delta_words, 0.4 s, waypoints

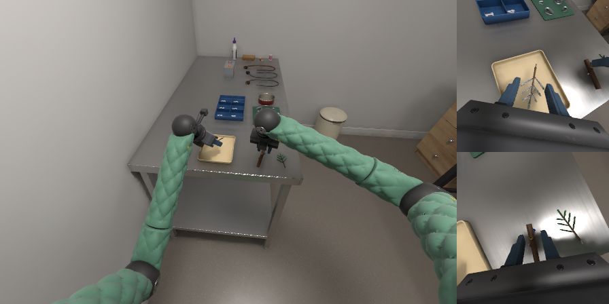R 155 585 626, 12 94 33, 94 0 -35, 33. L -61 566 661, 44 74 51, 76 0 -65, 51. Camera 632, 0 69 72, 100 0 0

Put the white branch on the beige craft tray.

R right 5 up 73 near 27 tipaway 0 open 54 L right 1 down 38 away 2 tipaway 0 close 10
